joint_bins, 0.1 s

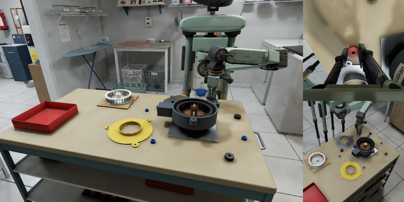R joints -79 100 67 140 65 97 -142, 507 32 46, 0 0 -100, 97 -22 0, 29. Torso joints 619. Base. Camera 1411 -34 456, -87 -25 -42, -27 96 -3

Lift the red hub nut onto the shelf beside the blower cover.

128 126 131 130 131 127 130 40 128 128 128 128
